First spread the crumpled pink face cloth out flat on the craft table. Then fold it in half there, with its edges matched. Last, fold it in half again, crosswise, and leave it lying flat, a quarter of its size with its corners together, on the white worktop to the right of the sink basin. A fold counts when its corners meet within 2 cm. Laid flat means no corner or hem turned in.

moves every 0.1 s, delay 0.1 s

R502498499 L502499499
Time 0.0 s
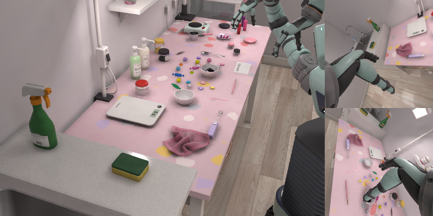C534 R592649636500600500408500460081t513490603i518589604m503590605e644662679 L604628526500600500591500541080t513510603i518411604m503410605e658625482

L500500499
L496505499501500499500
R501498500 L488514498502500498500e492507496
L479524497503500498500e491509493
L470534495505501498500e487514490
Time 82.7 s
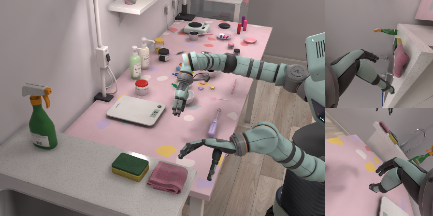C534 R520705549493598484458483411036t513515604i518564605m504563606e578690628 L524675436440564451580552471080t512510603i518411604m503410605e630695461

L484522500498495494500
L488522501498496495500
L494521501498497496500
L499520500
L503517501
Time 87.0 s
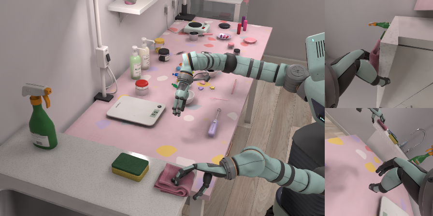C534 R520705549493598484458483411036t513515604i518564605m504563606e578690627 L521693433439560448577560478060t513489605i517412605m503422605e633709459

L505501498501500506500m500505500
L505500498502500506500
L505500498502500505500m500505500
L505500498502500506500t500490499i501508502m500503500
L505500498502500506500t501477496i501516503m500507499
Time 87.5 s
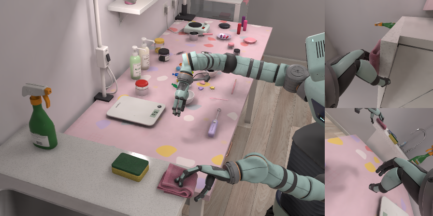C534 R520705549493598484458483411036t513515604i518564605m504563606e578690627 L523694433432554450569569480060t513492605i517413605m503426605e635716458

L506501498502500505500t500502500i501500500m500502500
L505502498501500503500t500498500i501500500m500503500
Lt499513501i501506498m501500500
Li501513497
Lt500508500i501514496m501502500
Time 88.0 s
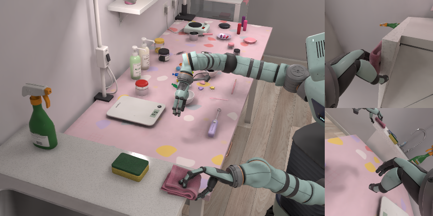C534 R520705549493598484458483411036t513515604i518564605m504563606e578690627 L524694432428550452564574481048t513484604i517419607m503428605e637719457

Li501512496
Li501511498
Lm500501500
Li501510500
Li501510501
Lt500497500i501508502m499502500
Lt500495500i500504502m500505500
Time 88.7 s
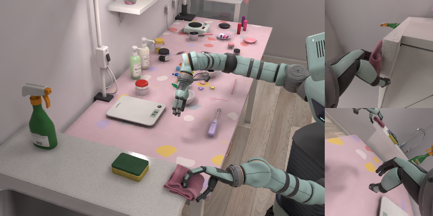C534 R520705549493598484458482411036t513515604i518564605m504563606e578690627 L524693432428550452564574481050t513492604i518428604m504430605e637719457

L501501499t500495500i500503502m500505500
L501500499499499497500t500495500i500503501m500505500
L501499499499499496500t500496500i501502501m500505500
L501498499499500495500t500496500i501501500m500505500
L501497499498500494500t500497500m500505500
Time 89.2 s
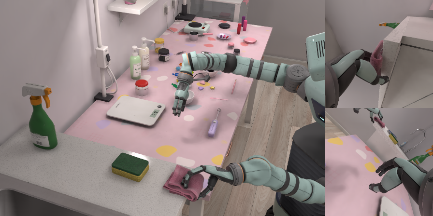C534 R520705549493598484458483411036t513515604i518564605m504563606e578690627 L524693432431552451567571481042t513485604i517426605m503434606e636717457

L500497499498500493500t500497500m500506499
L500497499498500492500t500497500m500506499
L500496500497500491500t500497500m500506499
L499496500497500490500t500497500m500505500
L499495501497500489500t500497500m500505500
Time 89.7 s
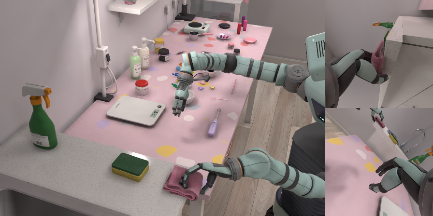C534 R520705549493598484458483411036t513515604i518564605m504563606e578690627 L523691432439559448577559477035t513481604i517427605m503439605e634710457

L499495501497500488500t500497500m500505500
L498496501497500488500t500497500m500506500
L498496501497500489500t499497500m500506499
L499497501497500490500t499497500m500506499
L500498501498500491500t500497500m500506499
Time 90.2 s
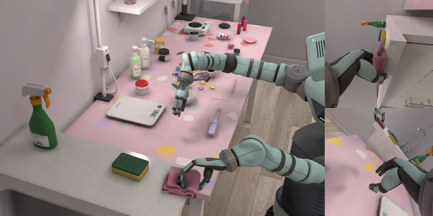C534 R520705549493598484458483411036t513515604i518564605m504563606e578690627 L522689432451567444587542474028t513477604i517429605m503444606e630699461

L502499501499500494500t500497500m500506500
Lt500497500m500506500
Lt500496500m500507499
Lm500503499
Lt500496500
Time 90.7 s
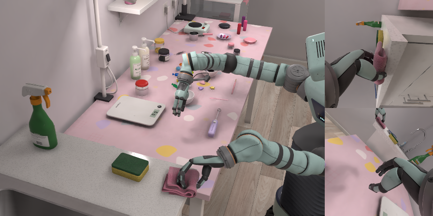C534 R520705549493598484458483411036t513515604i518564605m504563606e578690627 L522689433456570443590536474021t513472605i517429605m503448607e629692464

Lt500496500
Lt500496500m501495500
Lm501495499
Lm501491502
Lm500490502
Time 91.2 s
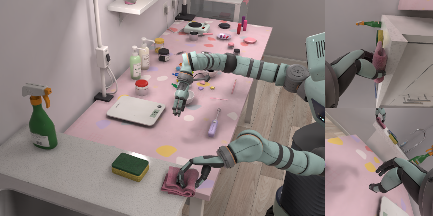C534 R520705549493598484458483411036t513515604i518564605m504563606e578690627 L522689433456570443590536474021t513469605i517427605m504443606e629692464

Lm500490502
Lm500491501
Lm500491501
Lm500492500
Lm500492500
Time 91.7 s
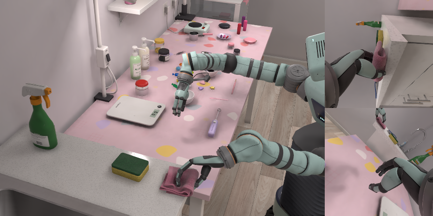C534 R520705549493598484458483411036t513515604i518564605m504563606e578690627 L522689433456570444590536474028t513468605i517426605m504427609e629692464

Lm500493499
Lm500493499
Lm500494499
Lm500493498
Lt502488496i501508501m500494498
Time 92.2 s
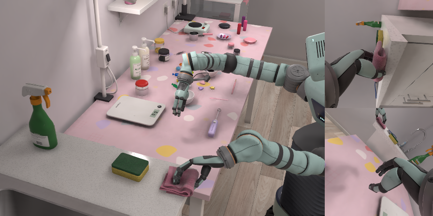C534 R520705549493598484458483411036t513515604i518564605m504563606e578690627 L522689433456570444590536474033t513468605i517426605m503418608e629692464

Lt504482492m500494498
Lt504482492
Lt504483490i500509500
Lt503486490i500509500
Lt503489491
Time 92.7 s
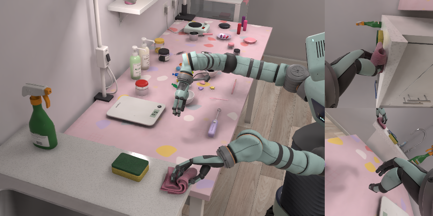C534 R520705549493598484458483411036t513515604i518564605m504563606e578690627 L522689433456570444590536474016t517448596i517429606m503411605e629692464

Lt503490491
Lt503490491
Lt503490490
hold
hold
Lt502491491
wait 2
L503501499501499506500
L503501499503499512500
L503501499505500515500
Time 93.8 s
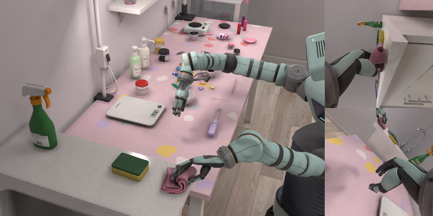C534 R520705549493598484458482411036t513515604i518564605m504563606e578690627 L522689433453568444588539474013t518445592i517428606m503411605e629695463

L503500500505500516500
L503500500505500517500
L503500500505500517500
L503500500505500517500
L503500500504500516500
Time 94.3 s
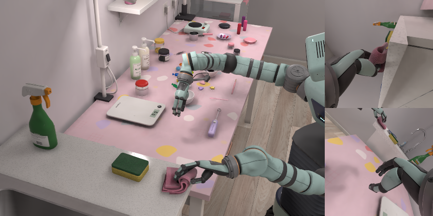C534 R520705549493598484458483411036t513515604i518564605m504563606e578690628 L522690433435557449573565479012t517445592i518428606m503411605e633710458

L502499500504500516500
L502499500505500517500
L502500501505500517500
L501500500504500516500
L501500500504500515500
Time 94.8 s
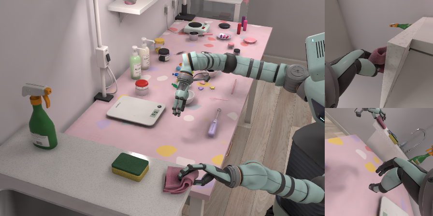C534 R520705549493598484458483411036t513515604i518564605m504563606e578690628 L521690433419536454546588487012t517444591i519428606m503411605e634723464

L501499500505500515500
L501500500504500513500
L501500501503499510500
L502499500502499506500
hold
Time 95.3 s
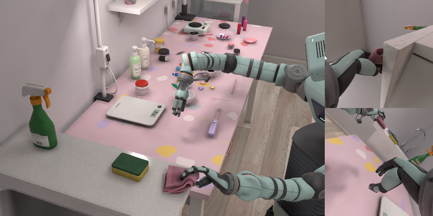C534 R520705549493598484458483411036t513515604i518564605m504563606e578690628 L520690433412520456525597493012t517444590i519428606m503411605e631725472

Lt501492494
Lt498492493
Lt496492493
hold
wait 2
L503498499t500492493
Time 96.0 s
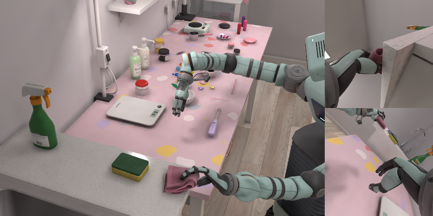C534 R520705549493598484458483411036t513515604i518564605m504563606e578690628 L520690433412519456524597494012t515443590i517428606m503411605e631725473

hold
Lt503493494
Lt505493494
L504500500
L506504499500500501500
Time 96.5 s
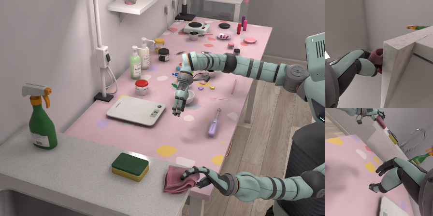C534 R520705549493598484458483411036t513515604i518564605m504563606e578690628 L520690433412519456524597494011t516443590i518427606m503411605e631725472

L507507498500500502500
L508508497500500502500
L508506497t502493494
L508505497501500502500t497492493
L507504498t494493494
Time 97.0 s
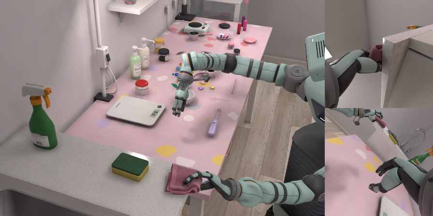C534 R520705549493598484458483411036t513515604i518564605m504563606e578690628 L523694431412517456522597494012t518444591i519427606m503411605e634731472

hold
Lt497494496
Li501510500
Lt499495496
L505492499498501495500t501495496
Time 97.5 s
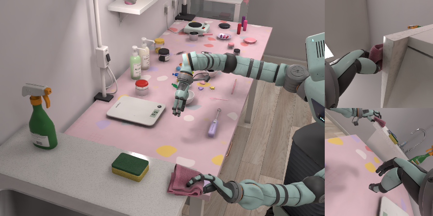C534 R520705549493598484458483411036t513515604i518564605m504563606e578690627 L524695431412516456520598494011t514443591i517426606m503411605e634732472

L511481500496502487500t504494494
L516474503494503481500t506494494
L519473508493505478500
L522477517493508478500
L525483529494512479500
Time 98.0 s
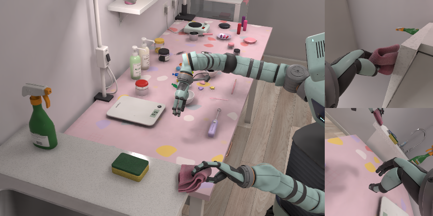C534 R520705549493598484458483411036t513515604i518564605m504563606e578690628 L531686434417538458548586483012t517444591i519427606m503411605e642726454

L526488538495515480500
L526490542496517482500e510473482
L522494544497517484500t497491492
L515498545498517487500t494491492
L506505546500518490500
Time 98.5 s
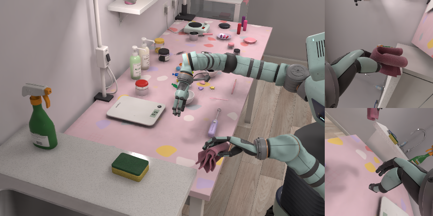C534 R520705549493598484458483411036t513515604i518564605m504563606e579690627 L543682456425561476565564460012t518444591i518428606m503411605e650711440

L499511546501518493500t496492493
L495513546502518496500
L494514547503517496500
L493516546503516497500t500493493
L492517545504515498500t501493494
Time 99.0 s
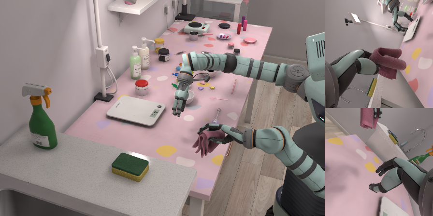C534 R520705549493598484458483411036t513515604i518564605m504563606e579690627 L541692485429570504555559440011t514443590i517427606m503411605e643710446

L492518543504513499500t503493494
L491519540504511500500t504493494
L491519535505508501500
L492517530505506502500
L494514526504505502500t501493494
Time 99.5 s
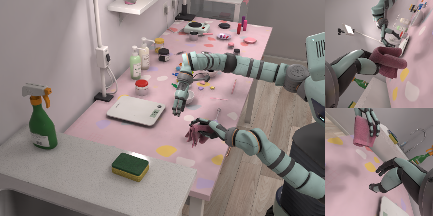C534 R520705549493598484458483411036t513515604i518564605m504563606e579690627 L535703507431569523543564436011t517443590i519427606m503411605e636717458

L495511521503504501500t496493494
L497507514502502501500t494494496
L500502506t495495497
Lt498496497
Lt499497498
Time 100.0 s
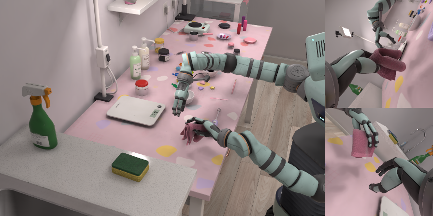C534 R520705549493598484458483411036t513515604i518564605m504563606e579690627 L532707513431567528540567437011t513443591i518428606m503411605e634720463

Lt499497498i500510500
Lt501495497
Lt505494495
Lt507493494
hold
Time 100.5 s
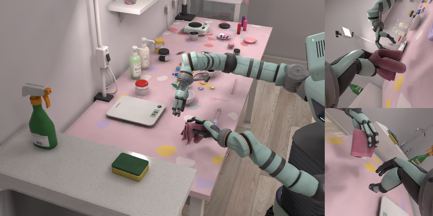C534 R520705549493598484458483411036t513515604i518564605m504563606e579690627 L532707513431567528540566437010t514443590i520428606m503411605e634720463

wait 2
Lt505494494
hold
L502496499
L506486489501497501500
L510474477502494502500
L512466470503492503500t504493494
